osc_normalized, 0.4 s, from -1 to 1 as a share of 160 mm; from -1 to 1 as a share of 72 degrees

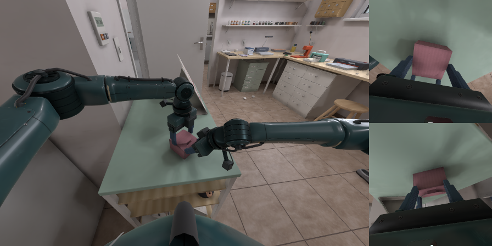R 440 -38 59, 45 47 -76, -72 70 1, 64. L 484 7 70, 0 0 -100, 71 -70 0, 86. Base. Head 0 39. Camera 114 0 439, 78 0 -63, 0 -100 0

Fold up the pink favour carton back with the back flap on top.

[0.000, 0.000, 0.000, 0.000, 0.000, 0.000, -0.16, -0.007, -0.003, -0.035, 0.000, 0.000, 0.000, -0.47, 0.000, 0.000, 0.000, 0.000, 0.000]
